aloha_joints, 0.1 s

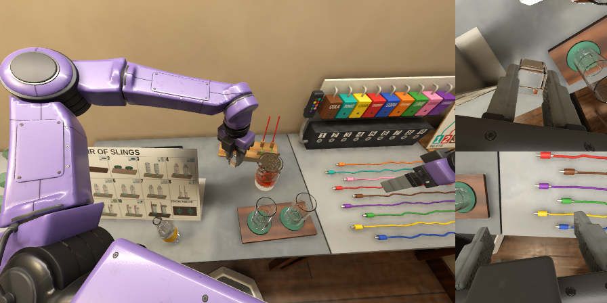R joints 141 71 45 108 -48 -89 22, 504 -337 1118, 21 15 -97, 57 -82 0, 94. L joints 126 37 59 111 88 88 20, 451 121 1084, 0 1 -100, -31 -95 -1, 29. Torso joints 826. Base. Head 20 51. Camera 122 26 1536, 59 21 -78, 34 -94 0
[2.194, 0.638, 1.033, 1.940, 1.538, 1.537, 0.345, 0.31, 2.460, 1.247, 0.782, 1.889, -0.837, -1.546, 0.376, 1.00, 0.826, 0.000, 0.000, 0.000, 0.348, 0.889]

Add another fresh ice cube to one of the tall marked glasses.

[2.153, 0.454, 1.140, 1.925, 1.583, 1.517, 0.178, 0.00, 2.459, 1.248, 0.783, 1.889, -0.836, -1.545, 0.375, 1.00, 0.826, 0.000, 0.000, 0.000, 0.346, 0.889]
